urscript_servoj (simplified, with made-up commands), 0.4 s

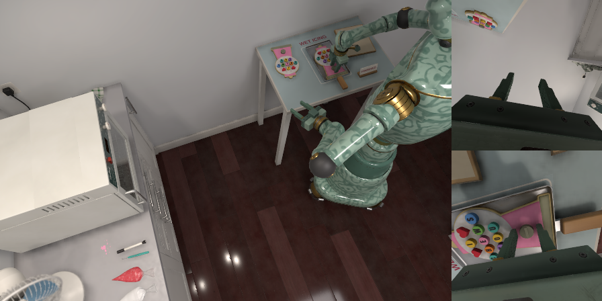R joints 50 30 -75 93 84 -101 31, 414 -138 27, 1 -1 -100, -87 49 -1, 40. L joints 34 74 -96 132 97 79 -85, 365 279 171, 97 -13 -19, 13 99 0, 52. Torso joints 453. Base. Camera 0 1020 1428, 34 -26 -91, -73 -68 -8
right: servoj([0.8708, 0.5178, -1.3152, 1.6164, 1.4625, -1.7578, 0.5415])
right: rq_move(163)
left: servoj([0.5904, 1.2916, -1.6783, 2.3071, 1.6904, 1.3717, -1.4856])
left: rq_move(135)
set_torso([0.453])
set_base([0.000, 0.000, 0.0000])

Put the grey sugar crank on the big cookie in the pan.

right: servoj([0.8904, 0.5283, -1.3146, 1.6472, 1.4928, -1.7869, 0.5692])
set_base([0.000, 0.000, 0.0001])
